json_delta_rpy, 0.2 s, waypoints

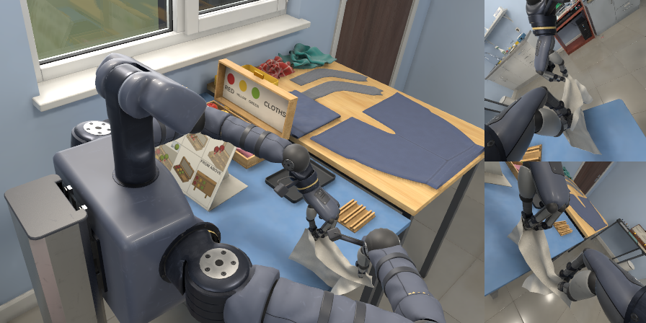R 532 -224 155, 0 0 -100, 85 52 -1, 0, tips 14 36 125, 24 48 125, 6 49 126, -10 43 56, -22 42 51. L 513 -84 171, 1 0 -100, -31 95 0, 0, tips 14 -38 125, 24 -47 125, 7 -47 125, -10 -43 56, -22 -42 51. Base. Camera -243 -606 1061, 53 60 -60, 78 -63 7

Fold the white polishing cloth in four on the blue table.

{"right": {"position": {"x": -0.6, "y": 6.5, "z": -15.9}, "rotation": {"roll": 0.1, "pitch": -0.5, "yaw": 0.8}, "thumb": {"thumb_x": 5.5, "thumb_y": 36.3, "thumb_z": -18.0}, "index": {"index_x": -6.0, "index_y": -17.4, "index_z": -9.2}, "middle": {"middle_x": -2.0, "middle_y": -17.0, "middle_z": -11.1}, "ring": {"ring_x": -0.1, "ring_y": 0.3, "ring_z": -0.1}, "little": {"little_x": 0.5, "little_y": -0.2, "little_z": 0.2}}, "left": {"position": {"x": -0.9, "y": 6.4, "z": -10.6}, "rotation": {"roll": -0.1, "pitch": -0.1, "yaw": 0.0}, "thumb": {"thumb_x": 5.6, "thumb_y": -38.0, "thumb_z": -19.6}, "index": {"index_x": -6.7, "index_y": 16.3, "index_z": -7.8}, "middle": {"middle_x": -3.3, "middle_y": 17.6, "middle_z": -10.8}, "ring": {"ring_x": -0.1, "ring_y": -0.3, "ring_z": -0.2}, "little": {"little_x": 0.7, "little_y": 0.9, "little_z": 0.7}}}
